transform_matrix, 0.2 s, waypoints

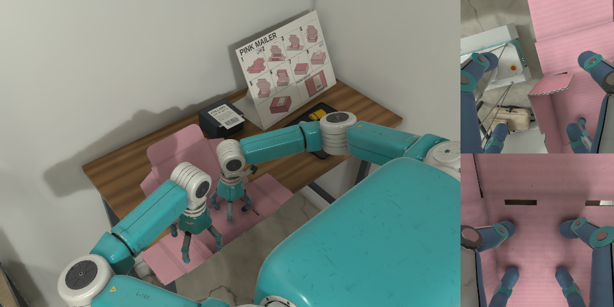R 490 -57 815, 0 1 -100, -71 70 1, 62, tips 0 -38 123, 38 0 123, 0 37 123, -38 0 123. L 398 131 925, -1 1 -100, 87 50 0, 103, tips 0 59 124, 57 0 124, 0 -57 124, -57 0 124. Base. Camera -144 467 1841, 55 -46 -70, -64 -77 -1
right matrix: -0.701 -0.713 0.001 0.490 -0.713 0.701 0.008 -0.057 -0.006 0.005 -1.000 0.815; gripper: 0.062; thumb: 0.000 -0.038 0.123; index: 0.038 0.000 0.123; middle: 0.000 0.037 0.123; ring: -0.038 0.000 0.123
left matrix: -0.499 0.867 -0.005 0.398 0.867 0.499 0.006 0.131 0.008 -0.002 -1.000 0.925; gripper: 0.103; thumb: 0.000 0.059 0.124; index: 0.057 0.000 0.124; middle: 0.000 -0.057 0.124; ring: -0.057 0.000 0.124
base: 0.000 0.000 0.000

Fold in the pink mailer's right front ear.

right matrix: -0.701 -0.713 0.000 0.490 -0.713 0.701 0.007 -0.060 -0.005 0.005 -1.000 0.803; gripper: 0.063; thumb: 0.000 -0.038 0.124; index: 0.039 0.000 0.124
left matrix: -0.697 0.718 -0.007 0.392 0.717 0.697 0.005 0.063 0.008 -0.002 -1.000 0.918; gripper: 0.106; thumb: 0.000 0.060 0.123; index: 0.060 0.000 0.123; middle: 0.000 -0.060 0.123; ring: -0.060 0.000 0.123
base: 0.000 0.000 0.001
